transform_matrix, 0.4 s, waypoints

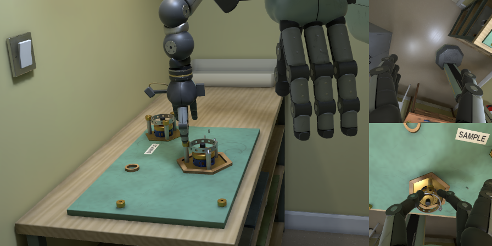R 462 -299 99, -1 0 -100, -13 -99 1, 26, tips 0 -22 145, 23 103 129, 0 21 147, -23 103 129. L 379 412 382, 0 0 -100, 0 -100 0, 126, tips 0 76 145, 23 -74 147, 0 -74 147, -23 -74 147. Base. Camera 543 924 540, -6 -95 -32, -99 9 -6
right matrix: 0.991 -0.134 -0.009 0.462 -0.134 -0.991 -0.004 -0.299 -0.009 0.005 -1.000 0.099; gripper: 0.026; thumb: 0.000 -0.022 0.145; index: 0.023 0.103 0.129; middle: 0.000 0.021 0.147; ring: -0.023 0.103 0.129
left matrix: 1.000 0.000 -0.002 0.379 0.000 -1.000 -0.001 0.412 -0.002 0.001 -1.000 0.382; gripper: 0.126; thumb: 0.000 0.076 0.145; index: 0.023 -0.074 0.147; middle: 0.000 -0.074 0.147; ring: -0.023 -0.074 0.147
base: 0.000 0.000 0.000

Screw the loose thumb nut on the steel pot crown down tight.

right matrix: 0.991 -0.137 -0.009 0.462 -0.137 -0.991 -0.004 -0.299 -0.009 0.006 -1.000 0.083; thumb: 0.000 -0.023 0.145; index: 0.023 0.103 0.128; ring: -0.023 0.102 0.130
left matrix: 1.000 0.000 -0.001 0.379 0.000 -1.000 -0.002 0.412 -0.001 0.002 -1.000 0.382
